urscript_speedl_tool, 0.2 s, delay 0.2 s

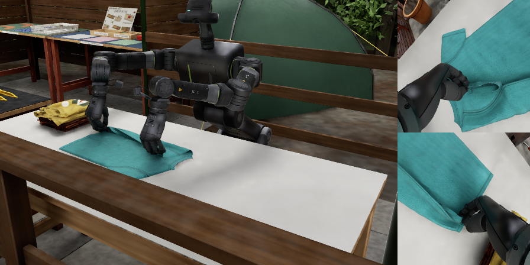R -365 572 1516, 25 89 38, -49 45 -74, 0, tips 13 54 118, 25 52 124, 3 58 126, -13 50 122, -27 52 110. L -144 563 1279, 21 93 32, 50 -38 78, 0, tips 19 -48 121, 24 -59 127, 5 -50 123, -13 -49 122, -28 -51 110. Base. Camera 600, 0 36 93, 100 -1 0

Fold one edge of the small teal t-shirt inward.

speedl(in_tool([0.001, 0.004, 0.006, 0.00, 0.00, 0.00]), a=5) # right
rq_move(255) # right
set_thumb([0.000, 0.000, 0.000]) # right
set_index([0.000, 0.000, 0.000]) # right
set_middle([0.000, 0.000, 0.000]) # right
set_ring([0.000, 0.000, 0.000]) # right
set_little([0.000, 0.000, 0.000]) # right
speedl(in_tool([0.006, -0.013, 0.018, 0.00, -0.02, 0.04]), a=5) # left
rq_move(255) # left
set_thumb([0.000, 0.000, 0.000]) # left
set_index([0.000, 0.000, 0.000]) # left
set_middle([0.000, 0.000, 0.000]) # left
set_ring([0.000, 0.000, 0.000]) # left
set_little([0.000, 0.000, 0.000]) # left
set_base([0.000, 0.000, 0.00])
